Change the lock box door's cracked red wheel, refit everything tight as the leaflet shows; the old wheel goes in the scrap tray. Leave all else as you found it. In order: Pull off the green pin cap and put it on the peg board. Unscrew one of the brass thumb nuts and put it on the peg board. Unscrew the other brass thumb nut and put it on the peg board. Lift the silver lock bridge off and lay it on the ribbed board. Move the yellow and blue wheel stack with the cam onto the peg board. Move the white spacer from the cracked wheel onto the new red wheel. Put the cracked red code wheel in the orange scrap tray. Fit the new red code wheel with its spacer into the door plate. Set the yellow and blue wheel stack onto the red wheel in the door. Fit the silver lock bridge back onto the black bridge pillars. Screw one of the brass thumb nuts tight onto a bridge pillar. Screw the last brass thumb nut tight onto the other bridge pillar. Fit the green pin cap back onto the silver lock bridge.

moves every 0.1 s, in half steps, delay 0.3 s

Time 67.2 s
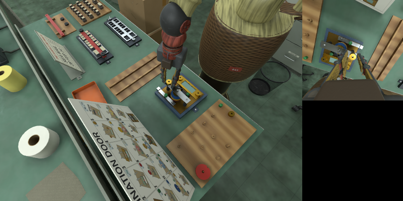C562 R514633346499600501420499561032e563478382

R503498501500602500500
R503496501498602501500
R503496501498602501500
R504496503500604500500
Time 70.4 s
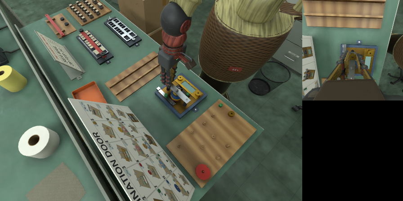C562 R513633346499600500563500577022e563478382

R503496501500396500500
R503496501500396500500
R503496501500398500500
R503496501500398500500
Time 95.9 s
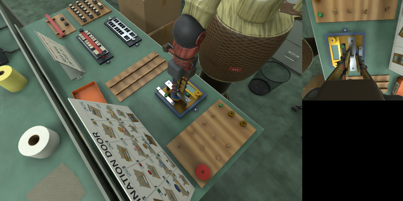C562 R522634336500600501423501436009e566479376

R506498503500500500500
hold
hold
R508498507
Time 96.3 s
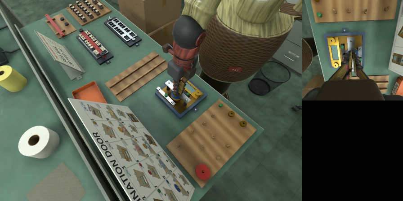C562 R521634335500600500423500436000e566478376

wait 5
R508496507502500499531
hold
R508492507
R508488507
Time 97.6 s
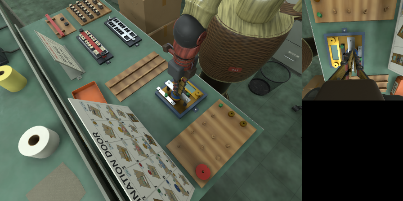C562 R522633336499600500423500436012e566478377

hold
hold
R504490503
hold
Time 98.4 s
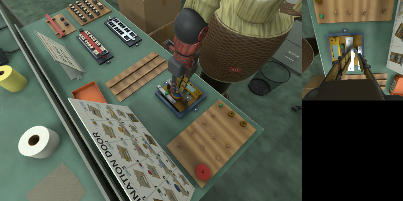C562 R522630336499600500423499436035e568476378

R504494503
R503496501
R503498501
R503500501
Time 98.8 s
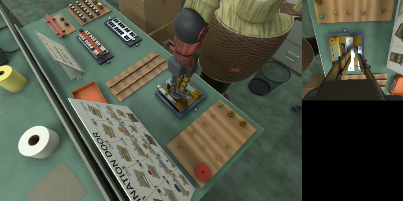C562 R521631335499600500423499436035e568476378

R502502499
R500500500
R503496501
R503494501
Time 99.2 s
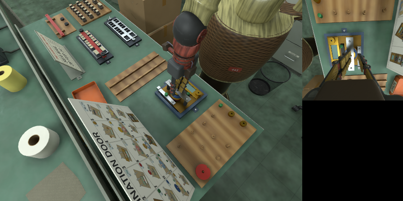C562 R521632335499600500423500436035e567477377

R503496501
hold
hold
R501498502500512500500
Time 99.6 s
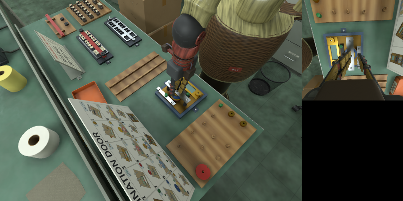C562 R521633335499600500423500436035e566478376

R502498504500524500500
R502498504500534500500
R500496504500542500500
R500496504500548500500
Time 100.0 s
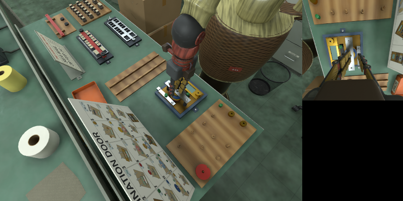C562 R520633335500600500418500443036e566478376

R500496504500550500500
R502496504500546500500
R502496504500540500500
R502496504500524500500
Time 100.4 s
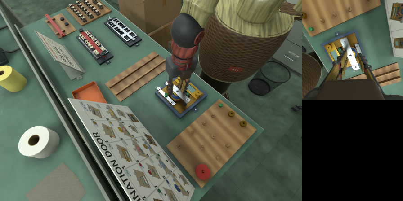C562 R520633335500600500405500470037e565478376

hold
hold
R503492501500492500500
R505488502501484502500
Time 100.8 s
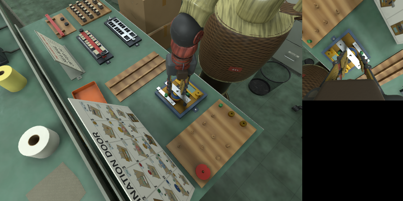C562 R520633336500600500400500493037e565478376

R505486502500474500500
R507486501500466500500
R505486502498462501500
R506490503498462501500
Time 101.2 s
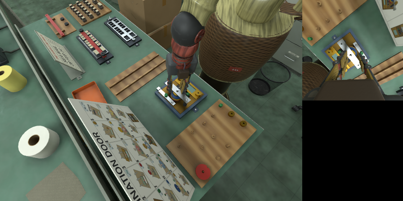C562 R520632336500600501401500485037e566478377

R506492503500462500500
R507494501500462500500
R507496501500464500500
R506496503500468500500
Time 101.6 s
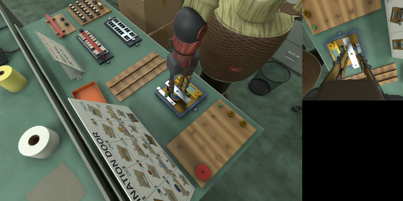C562 R521630336499600500409500458037e567476378

R504496503500480500500
hold
hold
R503506501
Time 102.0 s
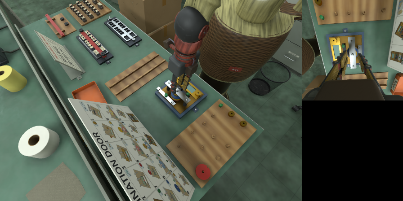C562 R522630336500600500423500436037e568476378

R503514501
R504518503
R501514502
R501508502
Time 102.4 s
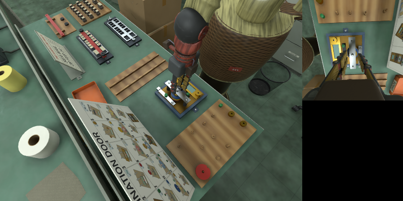C562 R522631336500600500424500436037e568476378

R503504501
hold
hold
hold
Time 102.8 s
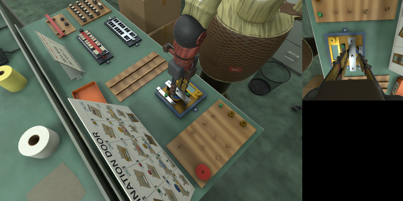C562 R522635336500600500423500436037e566479376

R502496504500500500477
hold
hold
hold
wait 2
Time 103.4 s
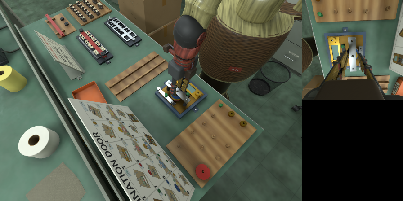C562 R522635336500600500423500436035e566479376

hold
hold
hold
hold
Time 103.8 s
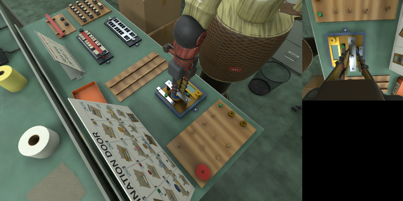C562 R522635336500600500423500436025e566479376

R503486501
R503472501
R503460501
R500454504
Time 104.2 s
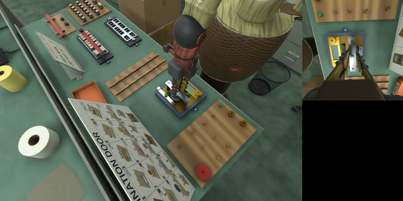C562 R522634336500600500423500436025e566478376

R485458522
R466468542
R449488560
R436502571
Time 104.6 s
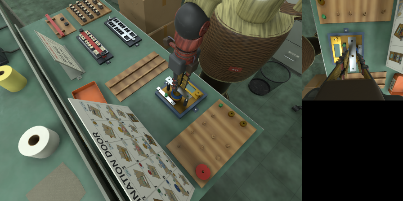C562 R521626338499600500423500436025e569474381

R433512578
R436518579
R437522576
R437524573501498502500
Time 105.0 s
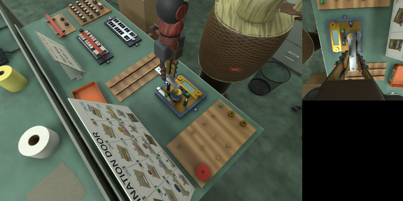C562 R507626352501600500423500436025e562475387

R440530574
R441538571
R450548562
R459554550
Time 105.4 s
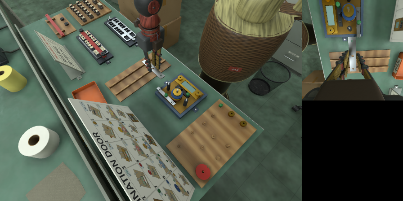C562 R495631366501600500424500435025e555478391

R476548531502500504500
R492538514
R502522504
R503508501501500502510
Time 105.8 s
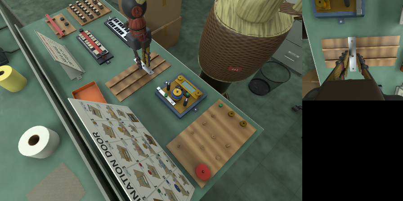C562 R483643379501600500424500435025e541488396

hold
R501500502
hold
hold
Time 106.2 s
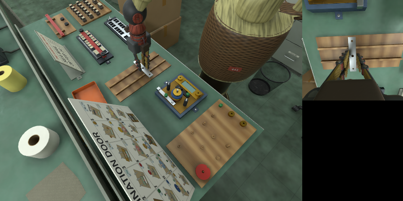C562 R483647379500600501424500435025e539490396

R503496501
hold
hold
hold
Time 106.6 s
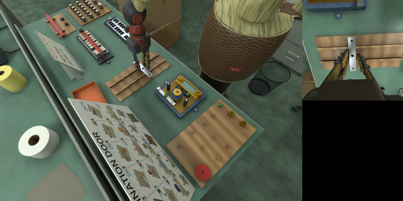C562 R483647379500600501424500435035e539490396

R503482501
R504464500498502501520
R507452496498514501500
R515450490500528500500
R521454480502536499500
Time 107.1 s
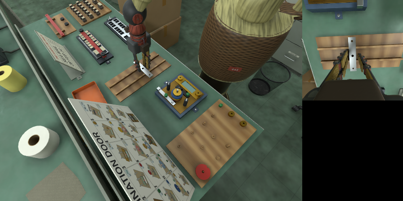C562 R483645379499600501424500435035e541488396

R526460472499538498500
R531470469499536498500
R533474468500536500500
R534476466500536500500
